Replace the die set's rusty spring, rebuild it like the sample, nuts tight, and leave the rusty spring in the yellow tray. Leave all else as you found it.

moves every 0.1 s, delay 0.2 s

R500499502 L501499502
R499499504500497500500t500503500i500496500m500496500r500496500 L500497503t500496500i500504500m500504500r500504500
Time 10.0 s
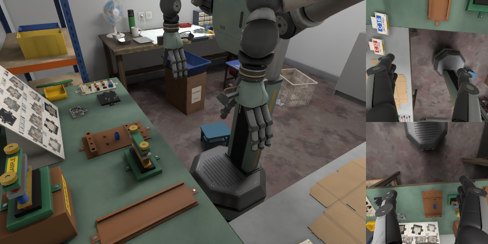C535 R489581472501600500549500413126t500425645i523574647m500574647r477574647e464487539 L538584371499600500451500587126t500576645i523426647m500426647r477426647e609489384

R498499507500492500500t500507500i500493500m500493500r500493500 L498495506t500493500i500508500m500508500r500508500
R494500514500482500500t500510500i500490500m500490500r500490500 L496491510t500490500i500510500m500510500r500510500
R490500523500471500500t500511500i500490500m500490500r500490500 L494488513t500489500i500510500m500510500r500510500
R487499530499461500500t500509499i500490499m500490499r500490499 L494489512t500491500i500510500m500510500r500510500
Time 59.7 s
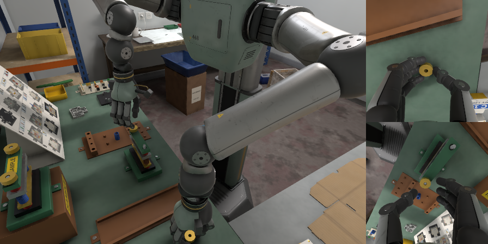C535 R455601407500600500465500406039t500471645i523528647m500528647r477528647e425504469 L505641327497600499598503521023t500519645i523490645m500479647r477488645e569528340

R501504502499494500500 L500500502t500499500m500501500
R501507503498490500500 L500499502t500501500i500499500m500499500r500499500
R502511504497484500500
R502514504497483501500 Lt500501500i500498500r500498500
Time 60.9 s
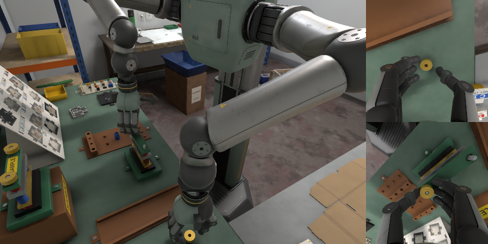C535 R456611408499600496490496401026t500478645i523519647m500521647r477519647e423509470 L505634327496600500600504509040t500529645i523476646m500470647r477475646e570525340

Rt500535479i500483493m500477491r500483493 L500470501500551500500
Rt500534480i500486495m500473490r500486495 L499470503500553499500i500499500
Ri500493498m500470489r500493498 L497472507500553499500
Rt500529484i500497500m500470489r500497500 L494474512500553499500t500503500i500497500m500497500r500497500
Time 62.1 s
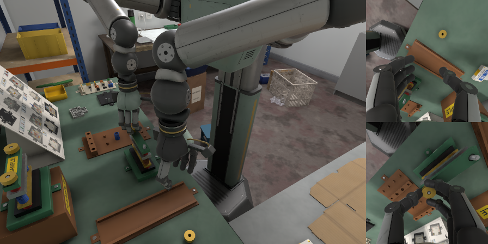C535 R456611409500600496490496401022t500483643i523504641m500523647r477504642e422510470 L494603350502600502441503419052t500536645i523466646m500466647r477466646e561502346

Ri500499500m500478493 L493494516500520500500
L496496509501511500500
Rt500518492 L499498504501504500500
hold
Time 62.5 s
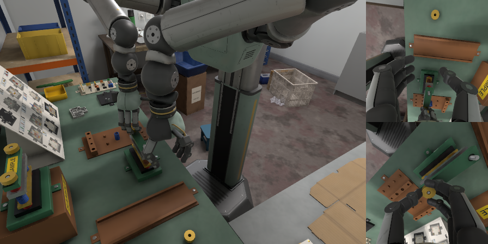C535 R456611409500600496490496401022t500483644i523504642m500523647r477506642e422509470 L489600359503600501414503449052t500536645i523466646m500466647r477466646e554497349

hold
R500499498500497500500
R501499497500490500500t500527486i500495497m500474490r500495498
R501499497500470500500t500532481i500492495m500471488r500493496e504493497
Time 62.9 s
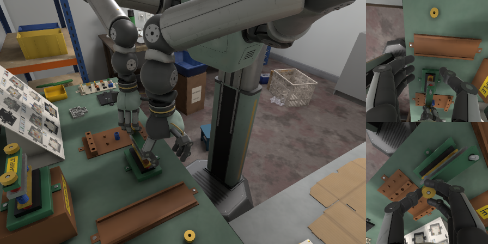C535 R456611409500600496491496401022t500483644i523503642m500523647r477506642e422509470 L489599359503600502413504451052t500536645i523466646m500466647r477466646e554497349

R501499497500451500500t500533481i500494497m500470488r500492497
R501499497500442499500e506487498
R502499497500441499500t500530483i500501501r500498500 Le497497502
R503499497500440500500t500528484
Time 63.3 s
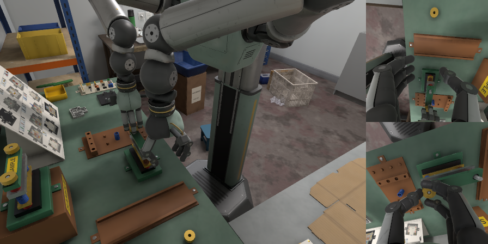C535 R456611409501600497542496409021t500485643i523497638m500523647r477499639e423507470 L489599359503600502413504451052t500536645i523466646m500466647r477466646e554497349

R504500498500439500500t500526486i500503502m500470489r500502501e511487492
R505499499500440500500t500524488i500503502m500471489r500503502e514486490
R505499500501439500500i500503502e515486489
R505499500501439500500t500523489m500472490e517486488
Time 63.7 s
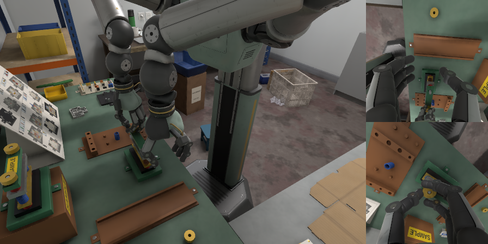C535 R455611408504600498597496474021t500485643i523499640m500524647r477499639e426501469 L489600359503600502413504451052t500536645i523466646m500466647r477466646e554496349

R505498501501440500500t500517492m500478493e518485488
R505498503501440500500t500506498i500499500m500492499e518485489
R504498503500439500500t500500499m500501500r500500499e519485490
R503498503500440500500t500501500e520485491
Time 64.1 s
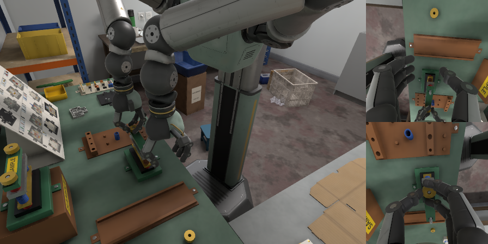C535 R456611407503600502580496560022t500484644i523501641m500524648r477501641e433494465 L489600359503600502413504450052t500536645i523466646m500466647r477466646e554496349

R501498503501440500500t500502499i500500499e513493493
R501498503501439500500e503501496
R502499503500440500500m500499500e500502498
R502500503500441500500t500505498e502500498
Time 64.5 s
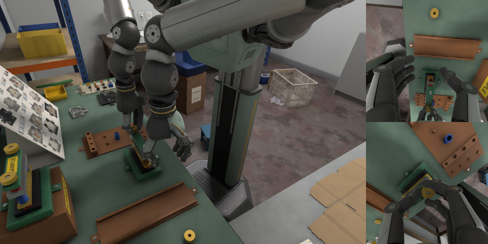C535 R456610407500600504503496600026t500481645i523500640m500525648r477500640e440488461 L489600359503600502413504450052t500536645i523466646m500466647r477466646e554496349

R501499503501440500500e501501498
R501499503501440500500t500506498
R500500503500440500500t500507498r500500501
R499499503500440500500
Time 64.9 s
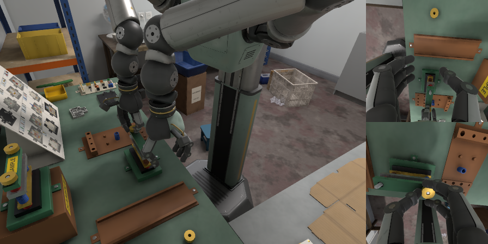C535 R457610407497600503424496565026t500481645i523500640m500524648r477500640e441488461 L489599359503600502413504450052t500536645i523466646m500466647r477466646e554496349

R498499503500440500500t500508498
R498499503500440501500t500508497
R498499502500444501500t500507497i500502501m500501500r500503501
R497499501500462500500t500503497i500505501m500505499r500507501
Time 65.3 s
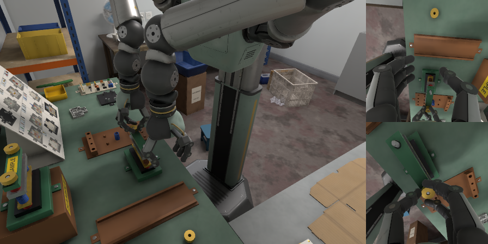C535 R457610408496600499402496481026t500481645i523500640m500524648r477500640e445483460 L489599359503600502413504450052t500536645i523466646m500466647r477466646e554496349

R497499501500482500500t500497498i500518504m500509499r500522504
R497499500500498500500t500495499i500520505m500506499r500528506
R498499500500511500500t500494499i500518504m500502499r500529505
R500499501499531500500t500495500i500511503m500498500r500512503e478518504
